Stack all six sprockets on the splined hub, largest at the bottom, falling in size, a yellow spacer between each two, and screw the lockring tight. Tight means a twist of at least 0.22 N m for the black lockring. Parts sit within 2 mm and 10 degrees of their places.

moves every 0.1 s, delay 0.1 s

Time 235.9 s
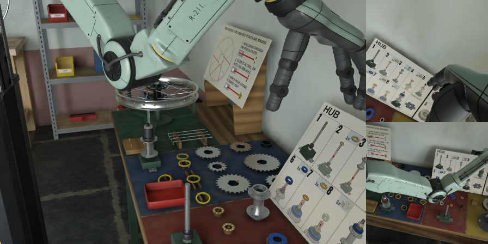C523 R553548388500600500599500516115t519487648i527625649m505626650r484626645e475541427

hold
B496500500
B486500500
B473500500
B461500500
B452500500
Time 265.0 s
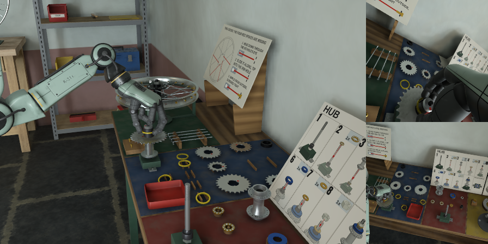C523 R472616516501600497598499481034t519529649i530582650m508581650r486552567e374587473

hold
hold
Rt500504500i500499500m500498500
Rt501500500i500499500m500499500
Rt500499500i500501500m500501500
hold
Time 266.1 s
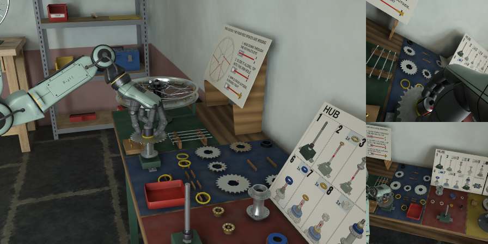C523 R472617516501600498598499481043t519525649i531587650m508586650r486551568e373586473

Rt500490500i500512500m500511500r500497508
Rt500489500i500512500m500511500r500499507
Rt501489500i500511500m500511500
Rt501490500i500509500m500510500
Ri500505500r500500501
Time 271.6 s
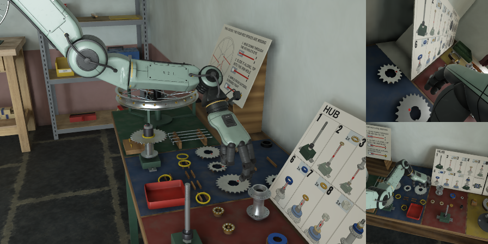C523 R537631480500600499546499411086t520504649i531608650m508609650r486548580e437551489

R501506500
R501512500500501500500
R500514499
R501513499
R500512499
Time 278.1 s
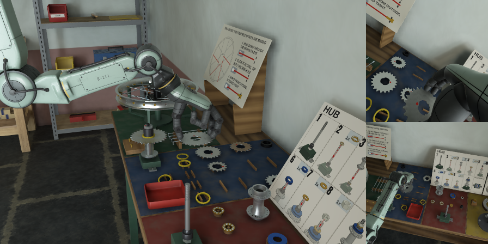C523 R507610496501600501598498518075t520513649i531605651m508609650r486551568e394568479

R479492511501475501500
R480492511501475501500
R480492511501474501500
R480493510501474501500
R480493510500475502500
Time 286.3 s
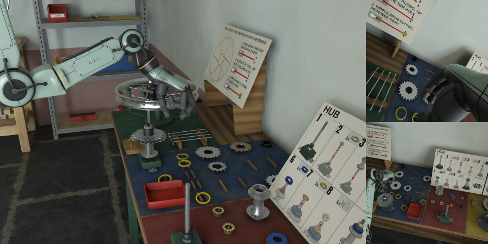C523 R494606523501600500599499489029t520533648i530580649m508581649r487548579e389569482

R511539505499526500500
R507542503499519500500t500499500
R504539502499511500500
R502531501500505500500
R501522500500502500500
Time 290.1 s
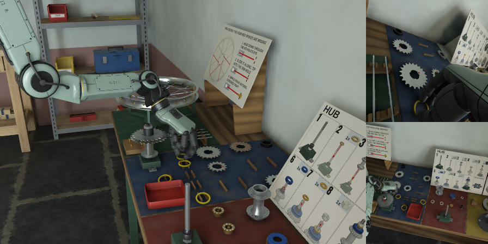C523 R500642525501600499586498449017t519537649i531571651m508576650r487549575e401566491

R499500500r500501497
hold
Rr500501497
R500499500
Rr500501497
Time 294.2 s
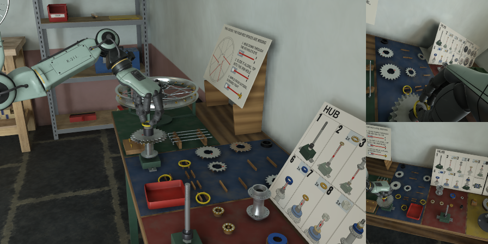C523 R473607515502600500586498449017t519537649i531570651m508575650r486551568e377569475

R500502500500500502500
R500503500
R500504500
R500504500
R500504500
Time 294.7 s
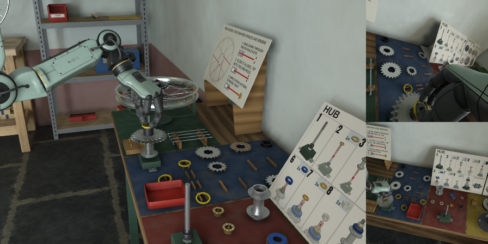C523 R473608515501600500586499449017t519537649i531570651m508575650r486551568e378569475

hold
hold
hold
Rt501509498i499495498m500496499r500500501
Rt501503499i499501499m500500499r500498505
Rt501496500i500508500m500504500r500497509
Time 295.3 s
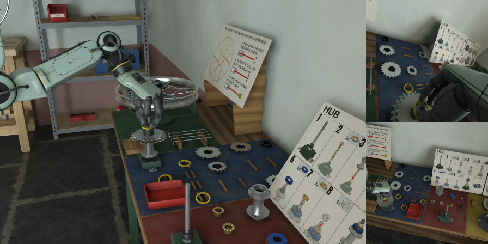C523 R473609515501600500586499449017t519537649i531570650m508575650r486551568e377569475

Rt501494500i500510500m500506500r500500508
Rt500493500i500509500r500499507
Rt500496500
Rt500499500
hold
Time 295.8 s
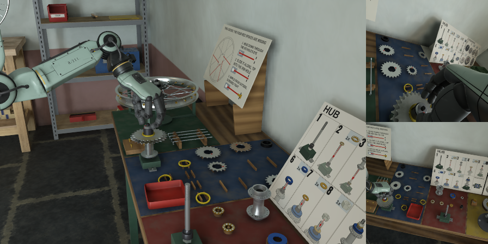C523 R473609515501600500586499449032t519531649i531581650m508581650r487548579e377569475

R499501500
hold
R499501501
R499502502
R499503501500500501500
R499504501
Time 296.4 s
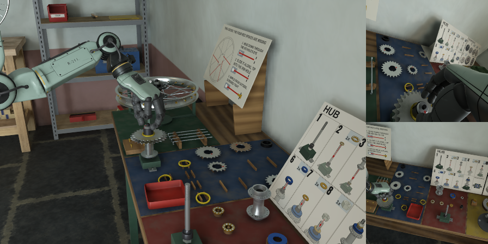C523 R472610515501600500586500449032t519531649i531581650m508581650r487548579e377569475

R500505501
R500505500
R500504500
hold
hold
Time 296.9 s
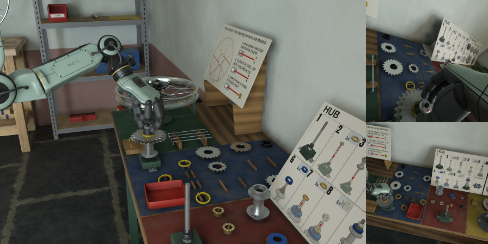C523 R472612516500600500586500449032t519531649i531581650m508581650r487548579e377569475

hold
Rt500497500i500503500m500503500
Rt500493500i500507500m500507500
Rt500490500i500510500m500510500
Rt500489500i500511500m500511500
Rt500489500i500511500m500511500
Rt500489500i500511500m500511500
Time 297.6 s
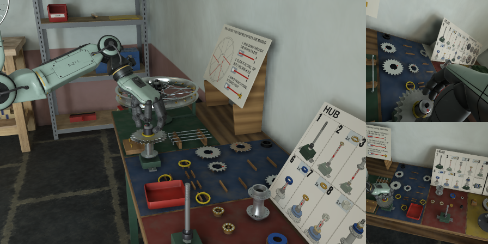C523 R472612516500600500586500449054t519520649i531593650m508593650r487548579e377569475

Rt500491500m500508500
hold
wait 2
R500499500
hold
R500498500
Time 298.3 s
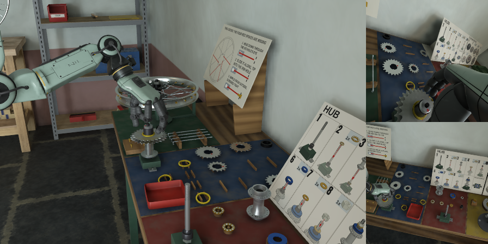C523 R472612516500600500586500449074t519509649i531602650m508603650r487548579e377569475

R500496500
R500494500
R500492500
R502487500500498500500
R506480502499494500500
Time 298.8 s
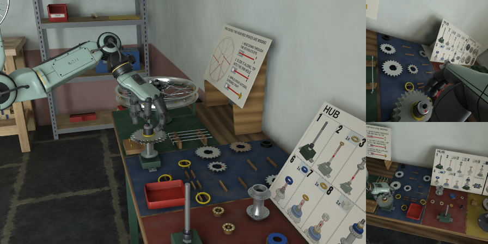C523 R472609516500600500586500449074t519509649i531602650m508603650r487548579e377569475

R514481505499487500500
R524489508500479500500
R531498509500473500500
R535506510500470500500
R535513510501469499500
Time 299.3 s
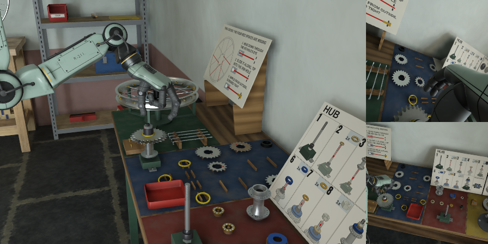C523 R482603519499600499597500477074t519509649i531602650m508603650r487548579e382569478

R534516510501470499500
R532519510501471499500
R531520510501472499500
R531522509501472499500
R531523509501472499500
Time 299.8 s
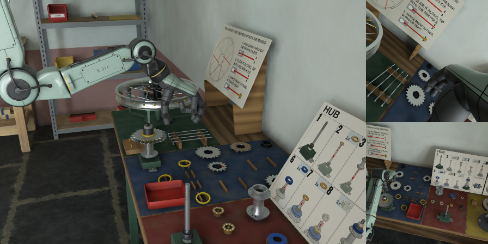C523 R500612524499600499594501533074t519509649i531602650m508603650r487548579e394568482

R530525510501472499500
R528525509501475499500
R525524508501478499500
R521522506501481499500
R516520505501485500500
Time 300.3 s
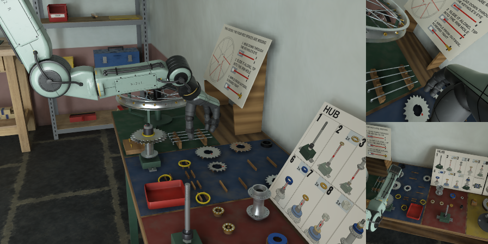C523 R516625529500600499567500574074t519509649i531602650m508603650r487548579e415563485

R510516503501490500500
R504509502
R500503501500499499500
hold
hold
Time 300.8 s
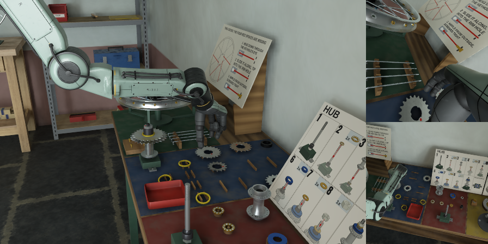C523 R521631531501600500554499584074t519509649i531602650m508603650r487548579e425559486

R500505500
R501510499
R501512499
R500511500
R500511500
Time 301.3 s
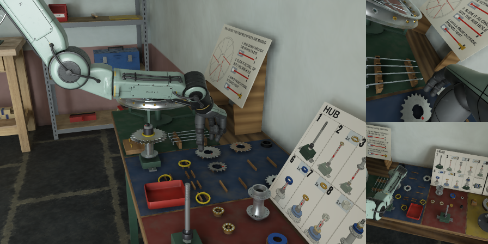C523 R521635530501600500554499584074t519509649i531602650m508603650r487548579e426558486

R500511500
R500509500
R500506500
R500504500
R499504500
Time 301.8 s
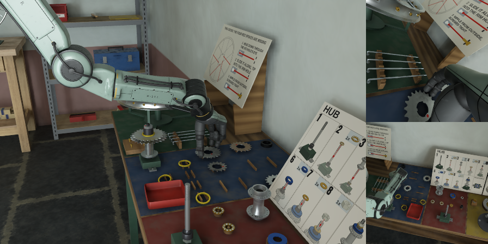C523 R521640530501600500554499584074t519509649i531602650m508603650r487548579e428557487

R499503500
hold
hold
R500502500t501505500
Rt500507500
R499501500501499500500
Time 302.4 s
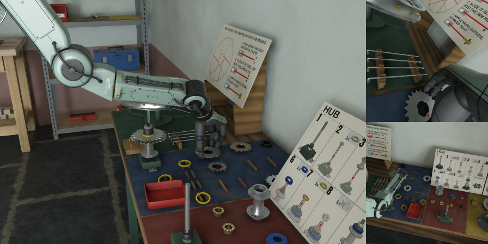C523 R521641530501600500554500584074t519510649i531603650m508603650r487548579e428557487

Rt500506500
hold
Rt501505500
hold
R500501500
hold
R500501500t500504500
Rt500504500
hold
R500500500t500504500
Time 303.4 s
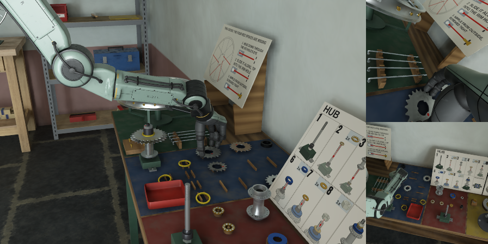C523 R521640530501600500554499584068t519517649i531603650m508603650r487548579e428557487

hold
R500500500
Rt500501500i500499500m500498500
R500499501t501506499i500496500m500496499r500500498
Rt501511499i500494500m500493499r500500496
R500499500t501512499
Ri500495500r500500496
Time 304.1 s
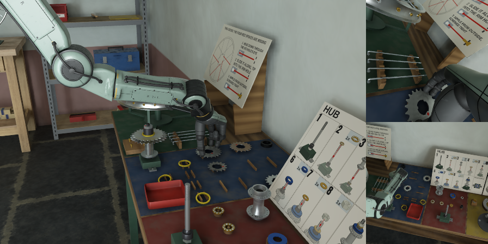C523 R521640531501600501554499584065t519518649i531601650m509603650r487548577e428557487

R500499500r500500497
R500498500r500500497
R500497500r500501497
R500496500
R500494500r500501497
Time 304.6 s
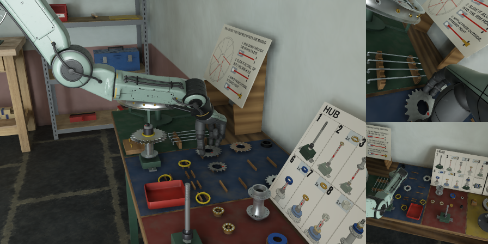C523 R521639531501600501554499584065t519518649i531600650m509603650r487549572e428557487

R500491500
R499487500r500501497
R499486500
R500491500
R500497500r500501499
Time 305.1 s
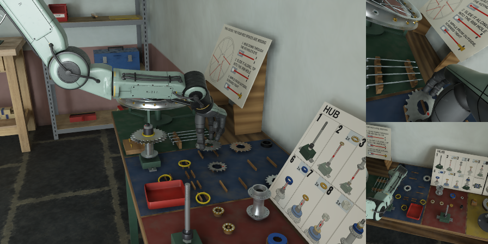C523 R521633531501600501554499584065t519518649i531600650m509603650r487550568e426558486

hold
hold
R496495499500505500500
R492491497500510500500
R487488496500513500500
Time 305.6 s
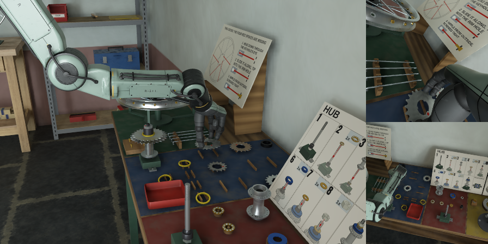C523 R520632530501600501558499581065t519518649i531600650m509603650r486551567e424559486

R485485496500516500500
R482482495500520500500
R481481494500522501500
R479480494500523501500
R479480494500524500500
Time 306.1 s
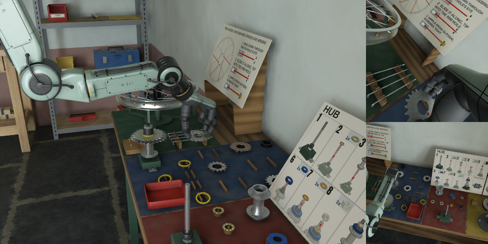C523 R511622527501600501583499556065t519518649i531600650m509603650r486551567e407566484

R478480494499524500500
R478481493499524501500
R479481493500525501500
R479482494500524500500
R479483494499524501500
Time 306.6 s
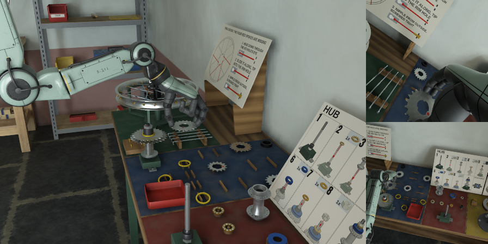C523 R499611524501600501599499512065t519518649i531600650m509603650r486551567e392569482

R478483494499524501500
R479484494500524501500
R479485494500524501500
R478486494499524501500
R478488494499524501500
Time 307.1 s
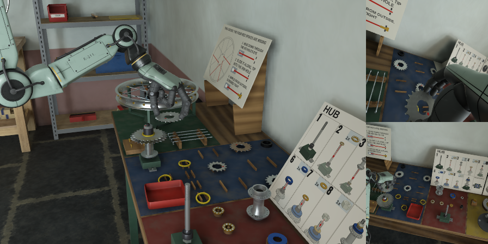C523 R487602520502600501594498467065t519518649i531600650m509603650r486551567e386569481

R478490494500525501500
R479492494500524502500
R480497494499522502500
R482503495499520502500
R487512497499515501500
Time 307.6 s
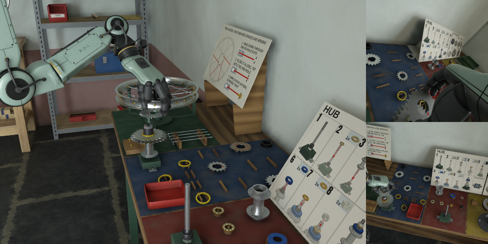C523 R476598517503600501570499429065t519518649i531600650m509603650r486551567e387569483

R491519498500510501500
R495520499500505501500
R499516500
R500509500
R500503500500500501500
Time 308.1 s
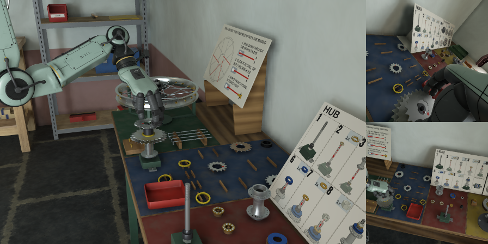C523 R472607516502600500560499420065t519518649i531600650m509603650r486551567e386569482

hold
hold
R499500500
R498501499
R498503499
R499504500
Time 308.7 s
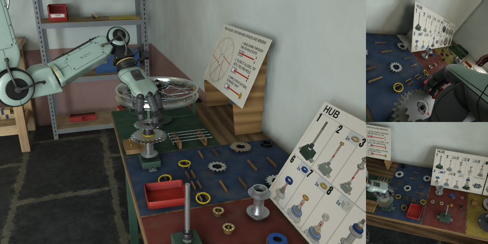C523 R472607516501600500560499420065t519518649i531600650m509603650r486551567e386569482

R500504500
R500504500
R500505500
R500505500
R500504499
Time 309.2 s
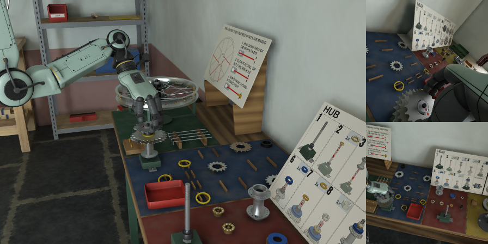C523 R472610516501600500560499420065t520518649i531600650m509603650r486551567e385569482

R500504499
hold
hold
hold
R500503500
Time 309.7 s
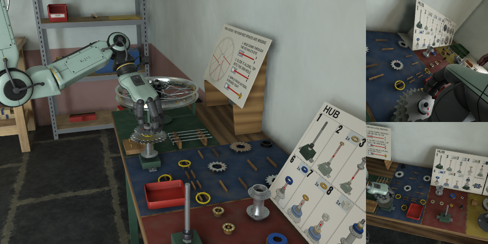C523 R472611516501600500560499420065t520518649i531600650m509603650r486551567e385569482

R500506500
R500507500
R500506499
R500504499
hold
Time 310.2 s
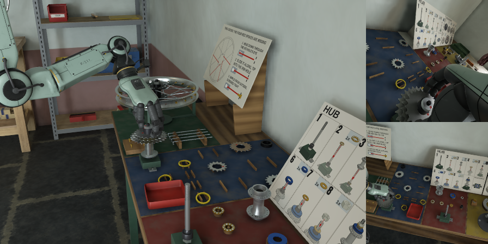C523 R472614516501600500560499420065t520518649i531600650m509603650r486551567e385569481

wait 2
Rt500509499i499498500m499495499r500500501
Rt500499500i499503500m499500500r500498505
Rt500488500i499509500m500506500r500497508
Rt500484500i500511500m500508500r500499507
Rt500485500r500499507
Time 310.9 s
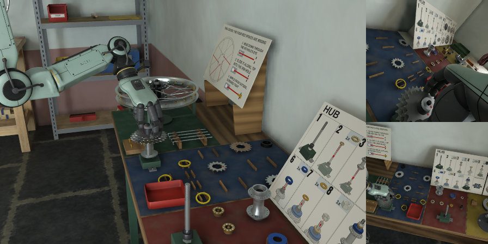C523 R472615516501600500560499420069t520516649i531603650m508604650r487549572e385569481

Rt500493500r500500505
R500500501
hold
Rr500500501
R500499500
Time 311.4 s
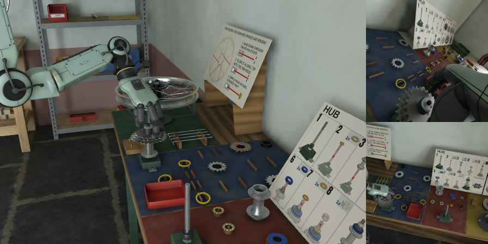C523 R472615516501600500560499420090t520501649i531611650m508611650r487549579e385569481

hold
R500498500
R500496500
R500492500
R500492500
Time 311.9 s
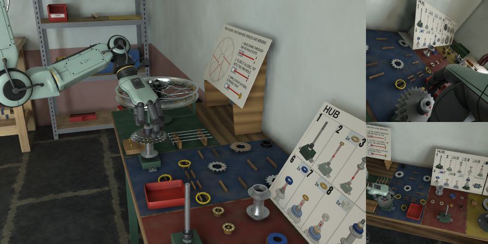C523 R472613516501600500560499420090t520501649i531611650m508611650r487549580e385569481

hold
hold
hold
R502489499500496500500t500502500i500498500m500497500
R505478499500492500500t500505500i500494500m500493500
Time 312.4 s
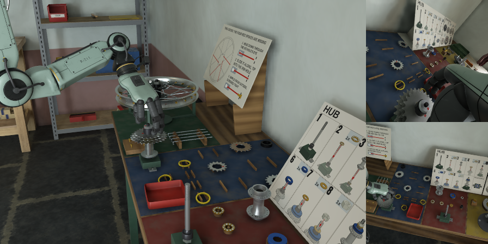C523 R472611516501600500561499421090t520501649i531611650m508611650r487549580e385569482

R510476498500485500500t500508500i500491500m500490500
R515479497500478500500t500510500i500489500m500489500
R518485496500473500500t500510500i500489500m500489500
R520490496500471499500t500509500i500489500m500490500
R520495496500470499500t500509500i500495500m500495500
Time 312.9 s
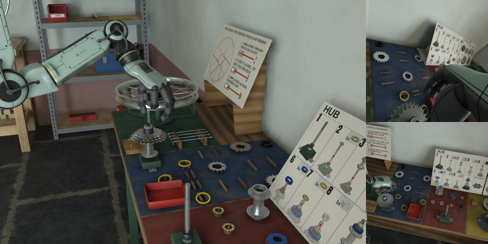C523 R479600514500600501586500449064t520513649i531596650m508596650r487549580e383569480

R520499497500470499500t500507500i500495500m500496500
R520502497500470499500t500506499i500495499m500495499r500500499
R520505496500471499500t500499500i500498500m500499500r500499500
R520509496500471499500t500501500r500499500
R520512497500472499500r500500501
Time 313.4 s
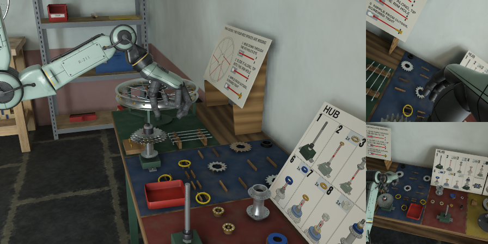C523 R490601512500600500600500504049t520521649i531589650m508589650r487548580e382569479

R519517497501473499500
R518523497501473499500
R516532497500477500500
R512542497500482500500r500500499
R506545499501489500500
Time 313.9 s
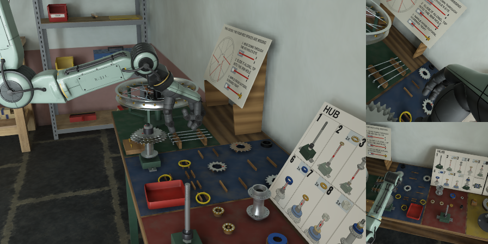C523 R500614511501600500587500550049t520522649i531590650m508591650r487548580e391569479

R501542500
R499534500
R498527500
R499517500
hold
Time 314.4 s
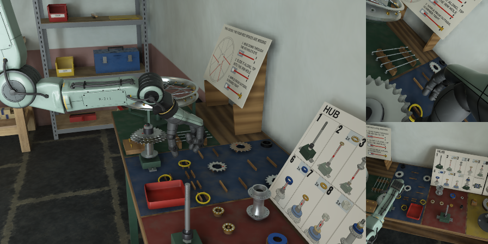C523 R501632510500600501583499555049t520522649i531590650m508591650r487548579e393568479

hold
hold
R499505500
R500511500
R501513501499500500500
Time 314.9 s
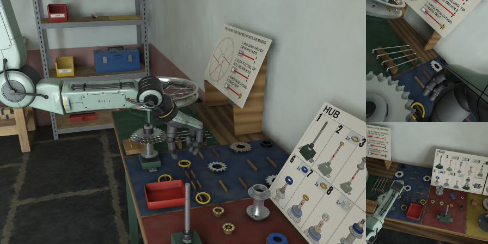C523 R501634510501600501583499555049t520522649i531590650m508591650r487548579e393569479

R501512501
R500512500
R499510500
R499507500
R500504500
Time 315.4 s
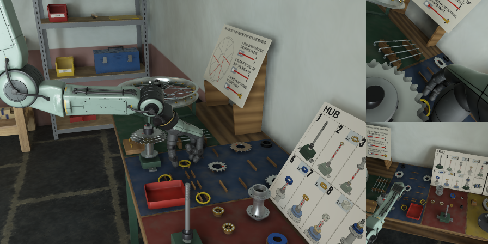C523 R501641510501600500583500555049t520522649i531590650m508591650r487548579e394568480

R500503500
R500503500
hold
hold
Rt499502500i500497500m500498500
Rt499505500i500494500m500495500
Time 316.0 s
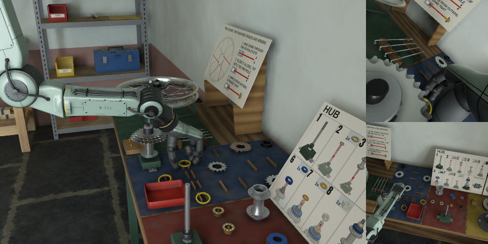C523 R501642510501600500583500555049t520522649i531590650m508591650r487548579e395568480

hold
Rt500506500i500494500m500495500
Rt500506500i500494500m500495500
Rt500506500i500494500m500495500
Rt500507499i500494500m500495500
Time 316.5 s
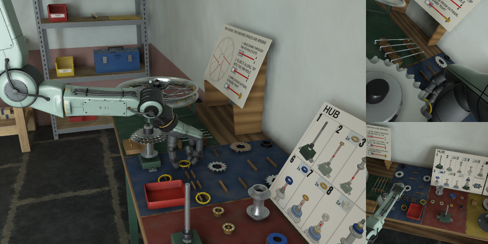C523 R501642510500600500583500555038t520525649i531581650m508583650r487548579e395568480

Rt500504499i500499500m500495500
Rt500504499i500497499m500499500
Rt500508499i499496499m500498499r500500499
Rt501512498i499494498m500497498r500500496
Ri499495499
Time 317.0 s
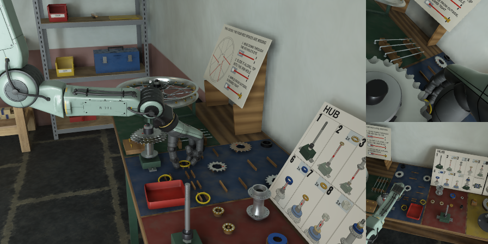C523 R501642510500600500583500555034t519526649i531579650m508580650r487548579e395568480

Rr500500496
R500500501i499495499r500500497
R500498501r500500497
R501497500r500501497
R500495500
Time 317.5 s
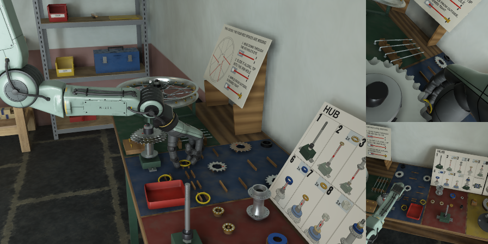C523 R501641511501600500583499555033t520528649i531579650m508580650r487548573e394568480

R500493500r500501497
R500491500
R500487500r500501497
R500486500
R500491500
